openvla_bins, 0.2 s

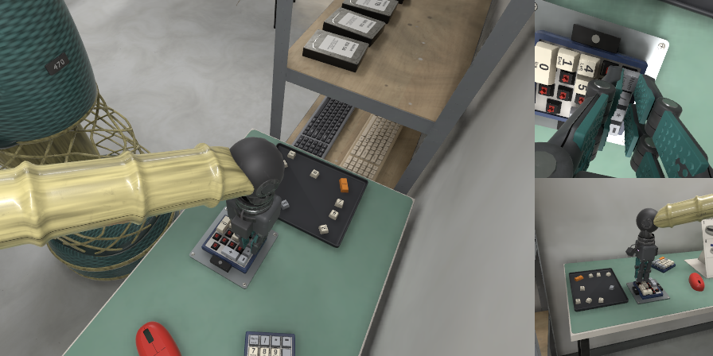R -27 119 657, -4 58 81, 87 42 -26, 14. Camera 658, 3 -58 -81

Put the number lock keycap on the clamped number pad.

127 129 130 128 128 128 1
